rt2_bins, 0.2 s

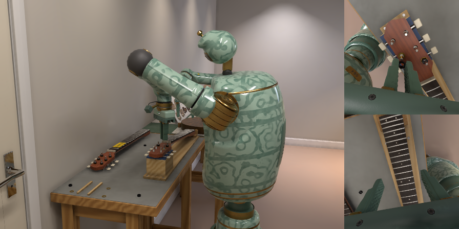R 339 -470 162, 0 0 -100, -100 1 0, 70. L 329 -13 167, 0 0 -100, 69 -72 0, 12. Base. Camera -90 1447 606, 25 -94 -22, -97 -26 1

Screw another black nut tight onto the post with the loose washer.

0 128 128 128 128 128 128 94 128 128 125 128 128 128 255 128 128 128
